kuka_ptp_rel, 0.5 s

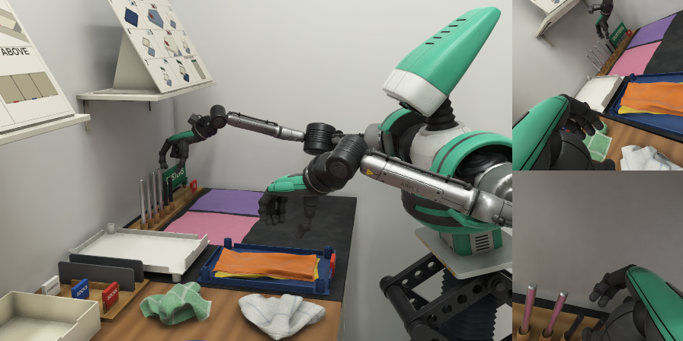R joints 90 44 -56 60 46 -61 48, 768 -401 167, 30 12 -95, 83 -52 20, 34, tips 14 22 124, 24 71 126, 7 71 125, -10 41 66, -21 39 59. L joints 76 90 -47 118 121 -58 -28, 471 255 210, 14 -21 -97, -58 78 -25, 41, tips 15 -19 124, 21 -75 125, 4 -75 125, -13 -75 122, -28 -77 110. Torso joints 168. Base. Camera 582 1177 556, -5 -97 -25, -100 5 0

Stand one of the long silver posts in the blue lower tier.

R: PTP_REL {A1 3.38, A2 -5.60, A3 -3.38, A4 -7.84, A5 -2.40, A6 0.61, A7 -11.94}
R: GRIP(34.2)
L: GRIP(41.4)
